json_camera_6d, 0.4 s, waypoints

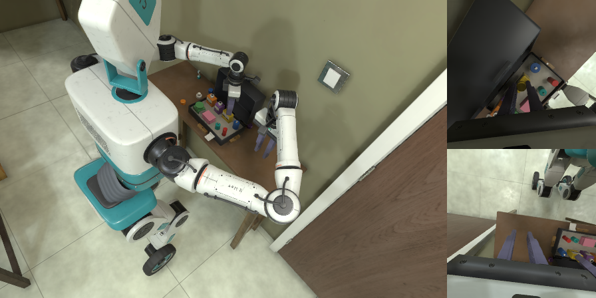R 140 8 985, -14 57 81, -66 -66 35, 30. L 26 -179 1227, -13 58 81, -3 81 -58, 25. Base. Camera 980, 14 -57 -81
{"right": {"position": [0.140, 0.008, 0.985], "rotation": [-0.738, 0.487, -0.468, -0.661, -0.663, 0.353], "gripper": 0.030}, "left": {"position": [0.026, -0.179, 1.227], "rotation": [0.991, 0.099, 0.087, -0.030, 0.812, -0.584], "gripper": 0.025}, "base": [0.000, 0.000, 0.000]}

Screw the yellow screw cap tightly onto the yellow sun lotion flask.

{"right": {"position": [0.141, 0.008, 0.985], "rotation": [-0.744, 0.480, -0.465, -0.653, -0.669, 0.355], "gripper": 0.030}, "left": {"position": [0.025, -0.178, 1.228], "rotation": [0.991, 0.097, 0.088, -0.027, 0.810, -0.586], "gripper": 0.040}, "base": [0.000, 0.000, -0.001]}
